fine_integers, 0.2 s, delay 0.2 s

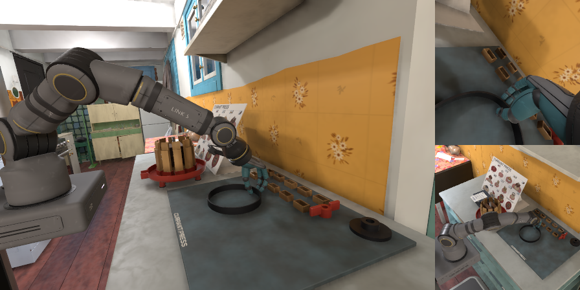R 621 -125 22, 0 0 -100, 98 18 0, 18, tips 12 24 104, 18 54 105, 4 54 105. Base. Camera 357 -641 282, 29 93 -20, 95 -31 -8
62146,-12518,2157,-20107,-24130,-46,1772,1240,2406,10425,1822,5438,10520,352,5437,10519,0,0,0

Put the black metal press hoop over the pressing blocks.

62150,-12511,2179,-20107,-24133,-46,327,1249,3092,10428,1751,4563,10533,353,4555,10530,-1,9,0
